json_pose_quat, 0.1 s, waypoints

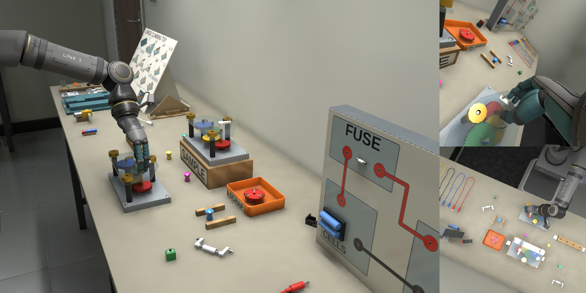R 510 3 891, 0 0 -100, 1 -100 0, 26, tips 13 20 105, 18 59 106, 3 59 105. Base. Camera 315 -887 1321, 38 84 -40, 91 -41 -1
{"arm": {"position": [0.510, 0.003, 0.891], "rotation": [0.002, 1.000, 0.005, 0.001], "gripper": 0.026, "thumb": [0.013, 0.020, 0.105], "index": [0.018, 0.059, 0.106], "middle": [0.003, 0.059, 0.105]}, "base": [0.000, 0.000, 0.000]}

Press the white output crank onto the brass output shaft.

{"arm": {"position": [0.509, 0.004, 0.903], "rotation": [0.001, 1.000, 0.006, -0.001], "gripper": 0.027, "thumb": [0.013, 0.019, 0.105], "middle": [0.003, 0.058, 0.105]}}
